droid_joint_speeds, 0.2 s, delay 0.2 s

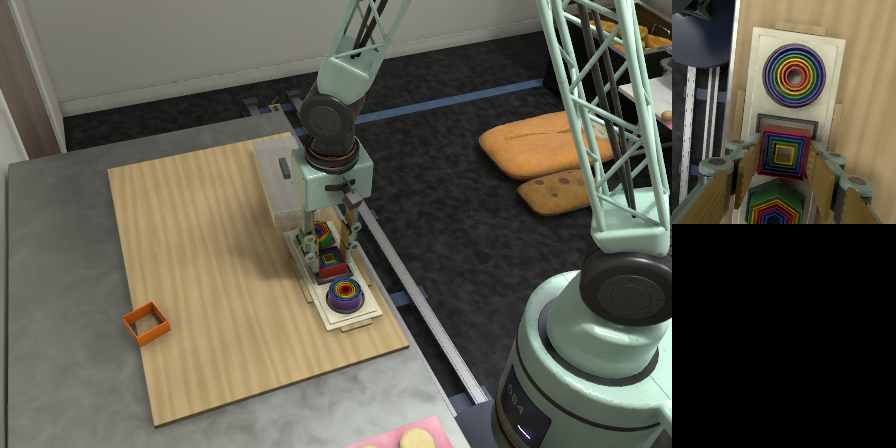R joints 42 21 138 -5 19 53, 391 -337 68, 0 -4 -100, 100 0 0, 51. Torso joints 23. Base. Camera 683 443 925, -27 -68 -68, -93 35 1

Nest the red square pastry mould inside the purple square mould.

[0.00, 0.00, 0.00, 0.00, 0.00, 0.00, 0.77, 0.000, 0.000, 0.000, 0.00]
